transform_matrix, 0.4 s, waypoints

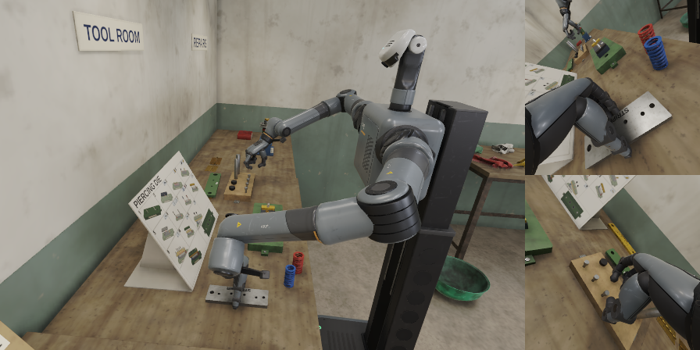R 519 -360 114, 0 1 -100, 88 48 0, 17, tips 17 23 107, 26 70 109, 6 43 75, -13 41 66. L 476 311 16, 0 -6 -100, -1 100 -6, 50, tips 16 11 122, 24 -56 125, 6 -56 125, -13 -42 56. Base. Camera 385 976 633, 7 -92 -38, -99 -10 6
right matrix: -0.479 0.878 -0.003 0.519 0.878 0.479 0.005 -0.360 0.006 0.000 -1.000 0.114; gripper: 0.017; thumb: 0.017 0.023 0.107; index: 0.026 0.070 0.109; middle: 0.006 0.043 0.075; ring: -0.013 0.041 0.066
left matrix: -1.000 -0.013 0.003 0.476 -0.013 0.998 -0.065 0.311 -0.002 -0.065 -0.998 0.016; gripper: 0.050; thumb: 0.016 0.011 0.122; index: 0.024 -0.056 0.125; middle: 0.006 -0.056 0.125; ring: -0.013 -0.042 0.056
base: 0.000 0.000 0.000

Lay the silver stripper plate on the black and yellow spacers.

right matrix: -0.479 0.878 -0.004 0.519 0.878 0.479 0.005 -0.360 0.006 -0.001 -1.000 0.114; thumb: 0.017 0.022 0.108; index: 0.026 0.069 0.109; ring: -0.013 0.040 0.066
left matrix: -1.000 -0.012 0.000 0.476 -0.012 0.997 -0.073 0.312 0.001 -0.073 -0.997 0.028; gripper: 0.035; thumb: 0.018 -0.035 0.124; index: 0.023 -0.038 0.117; middle: 0.006 -0.035 0.113
